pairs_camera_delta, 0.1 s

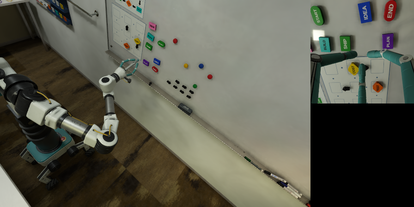R -136 -299 1106, 56 -63 55, -59 16 79, 24, tips 0 -19 199, 16 9 199, -16 9 199. Base. Camera 1819, 19 -58 -79

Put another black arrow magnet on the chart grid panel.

position x=-17 y=+6 z=+20 rotation rx=-11.4 ry=-1.0 rz=+3.2 grip=+1 index index_x=+0 index_y=+0 index_z=+0 middle middle_x=+0 middle_y=+0 middle_z=+0 | base forward=+0 left=+0 turn_left=+0.0
